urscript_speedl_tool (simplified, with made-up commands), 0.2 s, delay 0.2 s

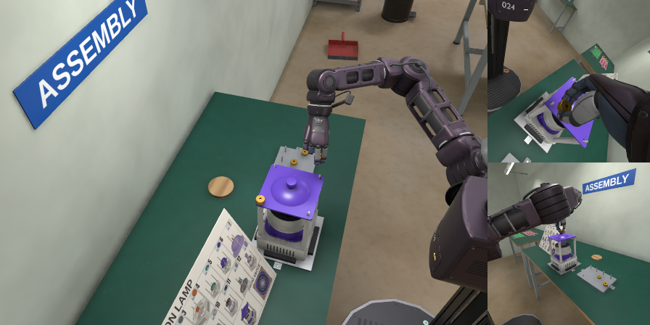R 177 817 752, 0 100 1, -14 1 -99, 18, tips 13 23 104, 20 54 105, 6 54 105, -9 35 47, -18 35 43. Base. Camera 1124, -3 74 67, 100 3 0

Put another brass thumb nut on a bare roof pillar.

speedl(in_tool([0.003, 0.010, 0.062, 0.01, -0.01, -0.26]), a=5)
rq_move(245)
set_thumb([0.000, 0.000, 0.000])
set_index([0.000, 0.000, 0.000])
set_middle([0.000, 0.000, 0.000])
set_ring([0.000, 0.000, 0.000])
set_little([0.000, 0.000, 0.000])
set_base([0.000, 0.000, 0.00])
